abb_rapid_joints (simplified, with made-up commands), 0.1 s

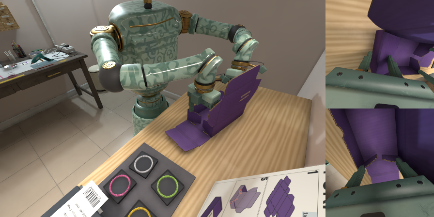R joints 95 23 -83 86 120 -115 11, 556 -94 73, 0 0 -100, 100 -2 0, 89. L joints 89 35 -78 97 108 -92 85, 563 107 69, 14 -29 -95, -4 -96 28, 43. Torso joints 227. Base. Camera 830 -463 475, -64 44 -63, 61 79 -7
T_ROB_R: MoveAbsJ [95.0,22.8,-82.5,85.8,120.1,-114.5,11.1], v10, fine, tool0;
T_ROB_R: g_MoveTo 88.7;
T_ROB_L: MoveAbsJ [89.2,35.4,-77.8,96.7,108.1,-91.8,85.5], v10, fine, tool0;
T_ROB_L: g_MoveTo 43.4;
Set_torso [226.7];
Set_base [0.0,0.0,0.0];

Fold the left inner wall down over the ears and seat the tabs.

T_ROB_R: MoveAbsJ [93.7,22.8,-82.7,85.7,118.3,-113.6,10.7], v60, fine, tool0;
T_ROB_R: g_MoveTo 88.9;
T_ROB_L: MoveAbsJ [89.4,34.8,-78.1,96.1,108.0,-92.1,85.7], v30, fine, tool0;
T_ROB_L: g_MoveTo 43.3;
Set_torso [225.8];
Set_base [0.0,0.2,0.0];
